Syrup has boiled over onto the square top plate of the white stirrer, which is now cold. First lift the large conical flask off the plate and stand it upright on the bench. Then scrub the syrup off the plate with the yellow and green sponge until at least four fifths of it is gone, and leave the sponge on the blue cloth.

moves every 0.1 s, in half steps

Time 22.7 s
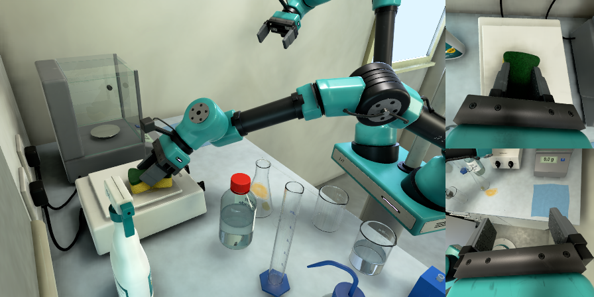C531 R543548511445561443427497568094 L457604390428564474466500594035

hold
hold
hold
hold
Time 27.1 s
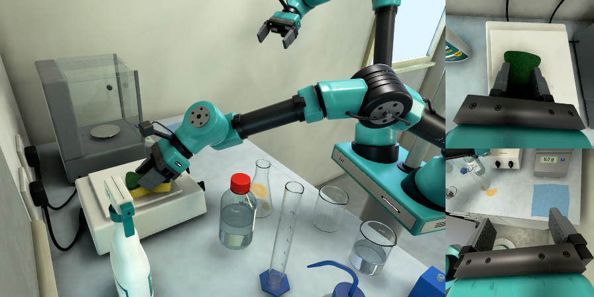C531 R543548511445561443427497568094 L457604386428564473466500594035

L505506494
L494504528
L485506554
L481506566
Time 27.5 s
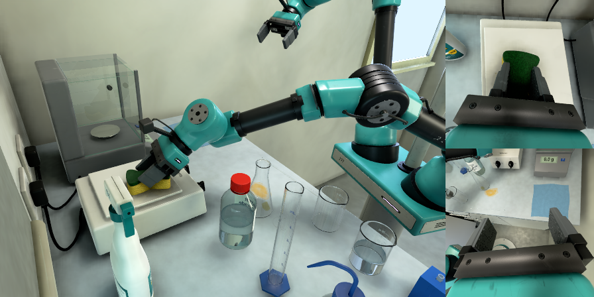C531 R543548511445561443427497568094 L456604389428564473465500594035

L483506562
R500500500 L485502554
L495486544
L507468538
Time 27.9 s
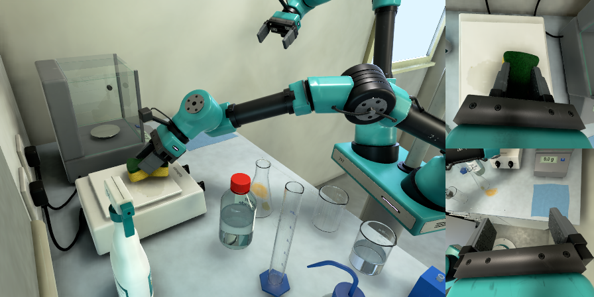C531 R543548511445561443427497568094 L454602402428564473465500594035

L520466553
L529478574
L535484586
L535490584
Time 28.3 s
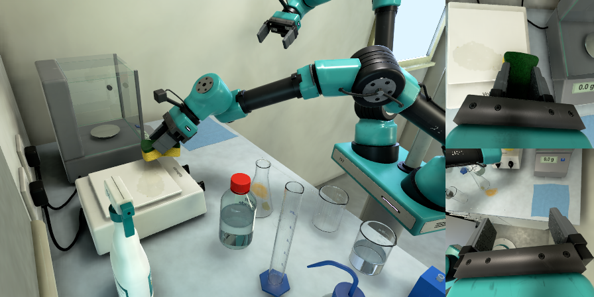C531 R543548511445561443427497568094 L460597415428564473465500594035

L528494569
L518496549
L511498526
hold
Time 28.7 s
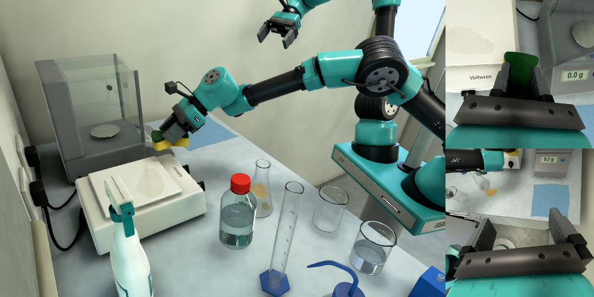C531 R543548511445561443427497568094 L464596427428564473465500594035

hold
hold
hold
hold
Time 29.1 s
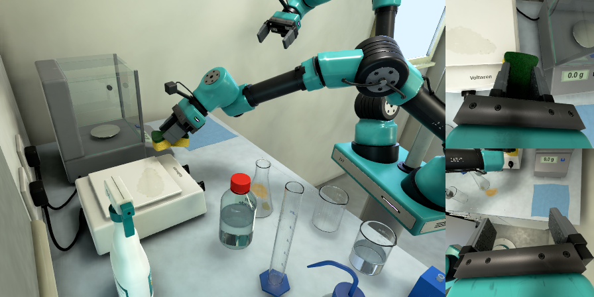C531 R543548511445561443427497568094 L464596426428564473465500594035

L507504528500504500500
L515508556500508500500
L523510580500510500500
L529512592500510500500
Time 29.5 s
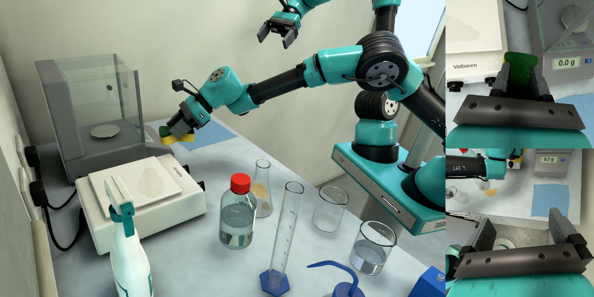C531 R543548511445561443427497568094 L468598440427564478471500596035

L530512600500512500500
L528514599500512500500
L526520602500512500500
L523524600500512500500
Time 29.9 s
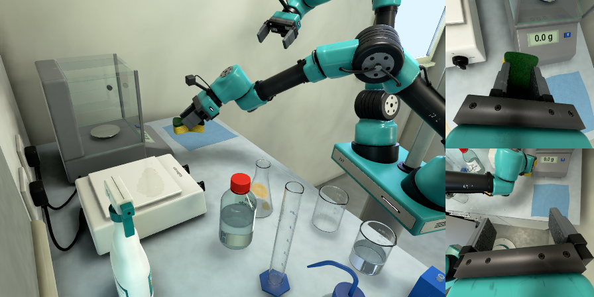C531 R543548511445561443427497568094 L475602462425564484480500598035

L519528597501512498500
L518536599501512498500
L514542598500512500500
L510544593500512500500
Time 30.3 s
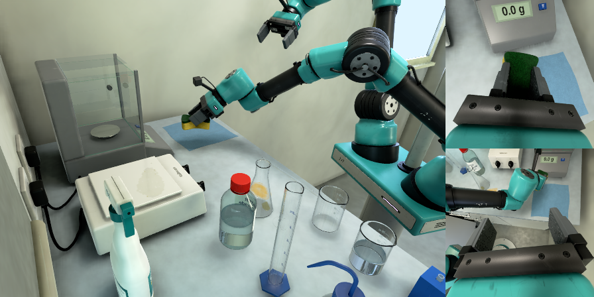C531 R543548511445561443427497568094 L478609481424564490488500599035

L507548590500512500500
L507550590500510500500
L505552576502508501500
L504554558502508501500
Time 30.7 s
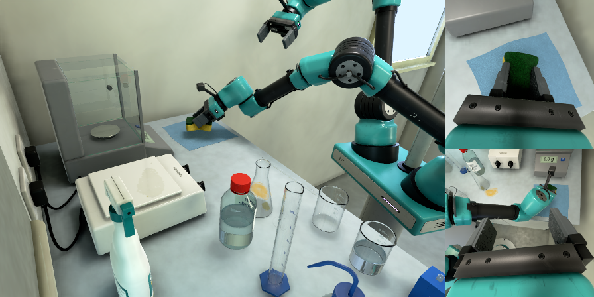C531 R543548511445561444427497568094 L480621502423564497496500600035

L502550531
L502542514500502500500
L499524502
L500508500
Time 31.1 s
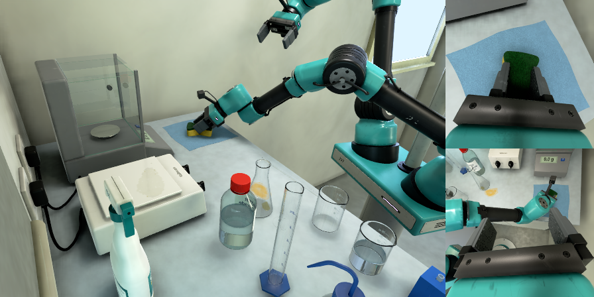C531 R543548511445561443427497568094 L480628505423564498497500600035

hold
hold
L498502499500500500540
L498502499500500500540
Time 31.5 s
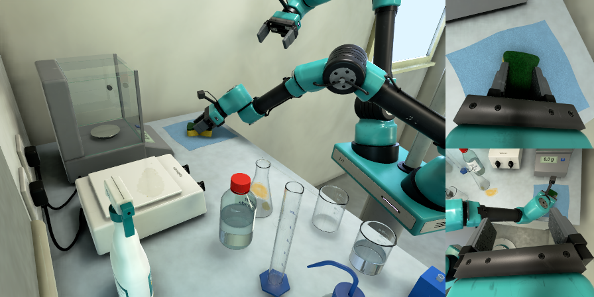C531 R543548511445561443427497568094 L480629505423564498498500600046

L500502497500500500539
hold
L500500500
hold
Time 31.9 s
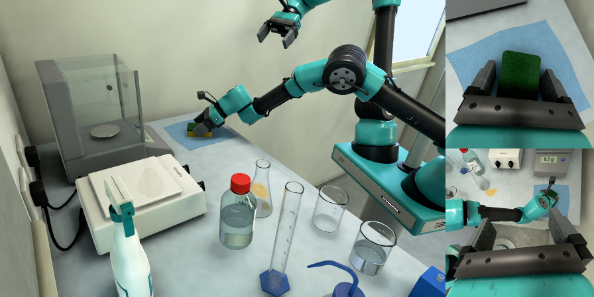C531 R543548511445561443427497568094 L480629505423564498498500600077

L503496500500500500504
L511482498
L522464501500500500506
L536448502
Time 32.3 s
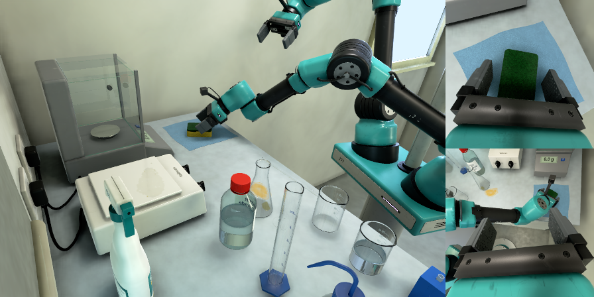C531 R543548511445561443427497568094 L483625505423564498497500600088

L548440503500500500504
L556438502
L554442501
L543452502
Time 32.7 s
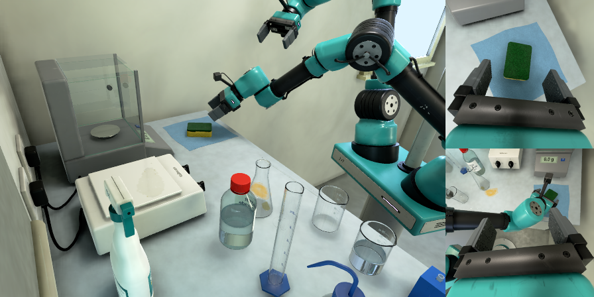C531 R543548511445561443427497568094 L495610505423564498498500600092

L530468503
L517484500
hold
hold
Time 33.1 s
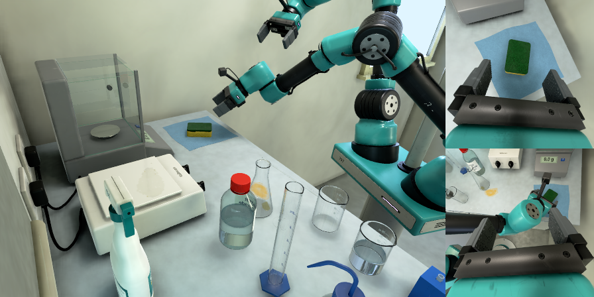C531 R543548511445561443427497568094 L499607505423564498497500600092

hold
hold
hold
hold
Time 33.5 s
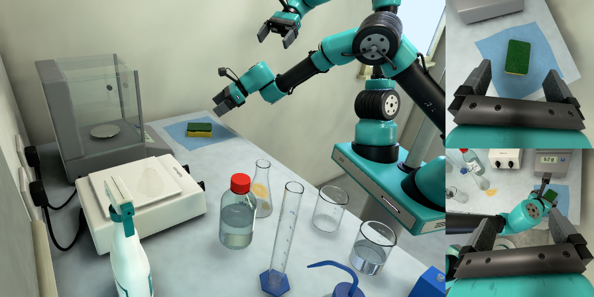C531 R543548511445561443427497568094 L498607505423564498497500600092

hold
hold
hold
hold
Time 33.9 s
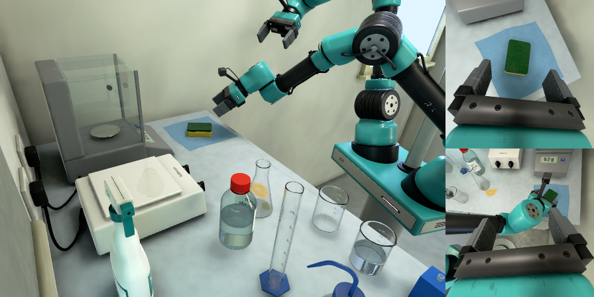C531 R543548511445561443427497568094 L498607505423564498497500600092

hold
hold
hold
hold
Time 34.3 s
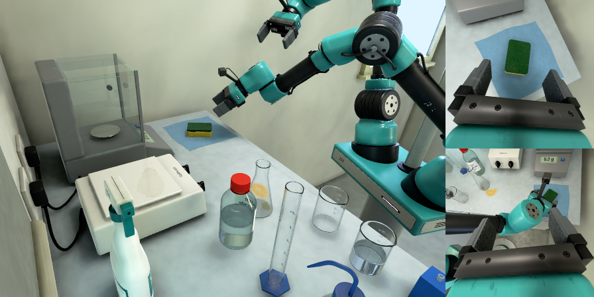C531 R543548511445561443427497568094 L498607505423564498497500600092

done
